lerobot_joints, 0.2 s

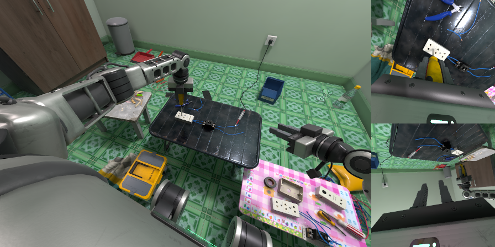R joints 20 39 -29 106 67 -43 -25, 510 -117 506, 57 68 -46, -77 64 0, 28. L joints 65 27 -64 43 65 -83 -144, 583 294 414, 0 0 -100, 38 -92 0, 27. Torso joints 22. Base. Head 26 51. Camera 109 34 889, 57 28 -77, 45 -90 0
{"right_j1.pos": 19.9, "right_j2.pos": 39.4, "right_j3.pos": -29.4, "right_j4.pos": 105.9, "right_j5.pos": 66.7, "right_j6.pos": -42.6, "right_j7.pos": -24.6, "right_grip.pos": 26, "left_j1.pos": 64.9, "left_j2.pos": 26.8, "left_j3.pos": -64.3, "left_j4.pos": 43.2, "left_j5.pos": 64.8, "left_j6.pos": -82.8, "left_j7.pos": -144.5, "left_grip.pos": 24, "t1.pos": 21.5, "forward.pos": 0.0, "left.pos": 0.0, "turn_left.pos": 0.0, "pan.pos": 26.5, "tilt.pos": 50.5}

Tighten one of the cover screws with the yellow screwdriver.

{"right_j1.pos": 19.9, "right_j2.pos": 39.4, "right_j3.pos": -29.4, "right_j4.pos": 105.9, "right_j5.pos": 66.7, "right_j6.pos": -42.6, "right_j7.pos": -24.7, "right_grip.pos": 26, "left_j1.pos": 65.3, "left_j2.pos": 27.4, "left_j3.pos": -63.5, "left_j4.pos": 44.8, "left_j5.pos": 64.5, "left_j6.pos": -84.3, "left_j7.pos": -137.9, "left_grip.pos": 0, "t1.pos": 21.7, "forward.pos": 0.0, "left.pos": 0.0, "turn_left.pos": 0.0, "pan.pos": 26.3, "tilt.pos": 50.5}
